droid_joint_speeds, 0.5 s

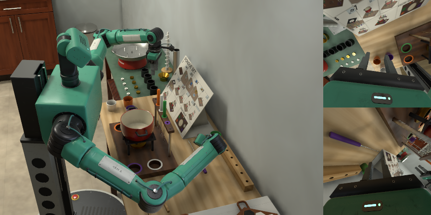R joints 68 24 -69 79 -68 71 -23, 623 23 120, -24 72 -65, -85 16 50, 25. L joints 127 93 -107 124 101 -107 19, 382 474 253, 0 -1 -100, -25 -97 1, 44. Torso joints 572. Base. Camera 478 -1348 1309, -2 81 -58, 100 4 2

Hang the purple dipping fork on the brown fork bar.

[-0.16, -0.08, 0.11, -0.26, -0.07, 0.08, -1.38, 0.77, 0.00, 0.00, 0.00, 0.00, 0.00, 0.00, 0.00, 0.60, 0.000, 0.000, 0.000, 0.000]
